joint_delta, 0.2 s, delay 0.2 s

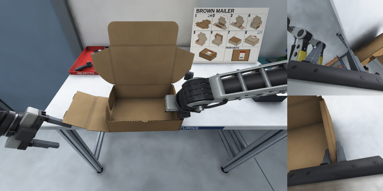R joints 95 38 -115 122 -128 69 -86, 435 -123 827, 47 2 -88, 3 -100 0, 9. L joints 44 92 -71 117 121 -44 46, 332 285 813, 17 -63 -76, 65 -51 56, 69. Torso joints 345. Base. Head 0 45. Camera 119 0 1221, 71 0 -71, 0 -100 0

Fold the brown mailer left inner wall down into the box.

R484495490494473494514498 L634422566564292371608501 B500500500
